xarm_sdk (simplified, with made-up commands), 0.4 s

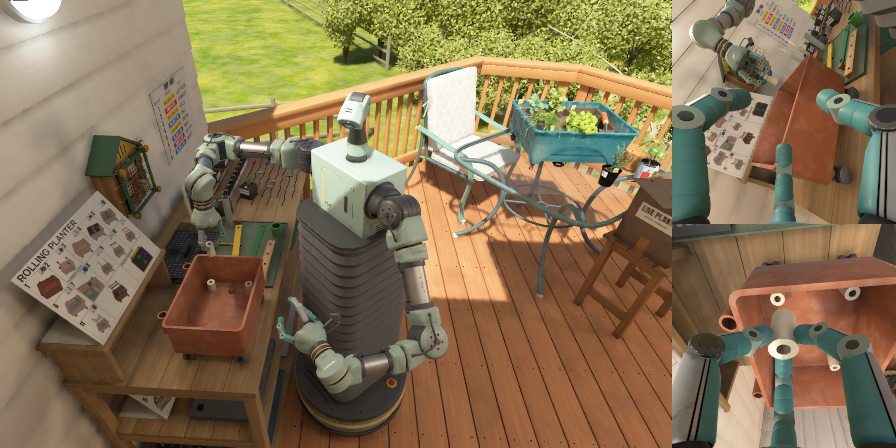R 458 -261 1088, 9 7 -99, -23 97 4, 23, tips 0 -20 146, 16 9 146, -17 10 146. L 391 155 1076, -11 -99 0, -86 10 -50, 67, tips 0 42 146, 36 -21 147, -36 -21 146. Base. Camera 779 832 1999, -50 -61 -61, -78 62 1
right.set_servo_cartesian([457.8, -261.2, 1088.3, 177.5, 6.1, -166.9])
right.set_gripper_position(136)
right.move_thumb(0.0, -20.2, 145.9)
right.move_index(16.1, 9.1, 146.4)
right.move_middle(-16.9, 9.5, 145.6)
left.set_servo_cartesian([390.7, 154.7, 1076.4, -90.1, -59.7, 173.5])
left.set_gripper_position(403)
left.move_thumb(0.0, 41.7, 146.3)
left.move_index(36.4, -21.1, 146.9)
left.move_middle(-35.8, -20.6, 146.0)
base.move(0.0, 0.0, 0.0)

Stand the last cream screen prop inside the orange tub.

right.set_servo_cartesian([542.5, -179.9, 1077.7, 177.0, 8.2, -183.2])
right.set_gripper_position(44)
right.move_thumb(0.0, -12.7, 142.9)
right.move_index(5.1, 2.6, 141.4)
right.move_middle(-8.4, 5.0, 142.6)
left.set_servo_cartesian([390.5, 155.2, 1076.2, -90.1, -59.7, 173.5])
left.set_gripper_position(404)
left.move_index(36.3, -21.0, 147.0)
left.move_middle(-36.2, -20.7, 146.1)
base.move(0.1, 0.1, 0.0)
